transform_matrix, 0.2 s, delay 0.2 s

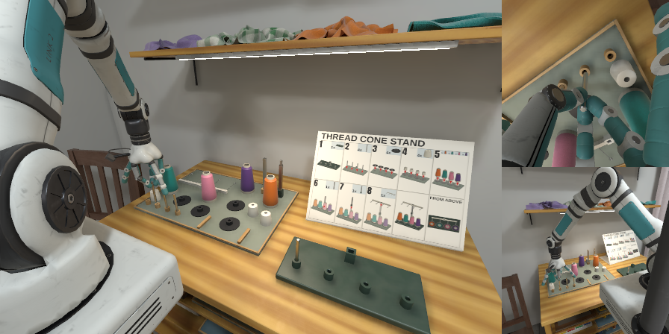R 478 344 111, 0 0 -100, 100 1 0, 3, tips 0 -10 147, 99 -32 140, 5 7 147, -7 9 147, -99 -32 140. Base. Camera 11 -301 490, 80 43 -42, 46 -89 -3
matrix: -0.007 1.000 0.002 0.478 1.000 0.007 -0.001 0.344 -0.001 0.002 -1.000 0.111; gripper: 0.003; thumb: 0.000 -0.010 0.147; index: 0.099 -0.032 0.140; middle: 0.005 0.007 0.147; ring: -0.007 0.009 0.147; little: -0.099 -0.032 0.140
base: 0.000 0.000 0.000

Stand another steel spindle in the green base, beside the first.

matrix: -0.007 1.000 0.002 0.500 1.000 0.007 -0.001 0.290 -0.001 0.002 -1.000 0.151; gripper: 0.000; thumb: 0.000 -0.003 0.144; index: 0.095 -0.030 0.143; middle: 0.002 0.002 0.144; ring: -0.004 0.003 0.143; little: -0.091 -0.030 0.144
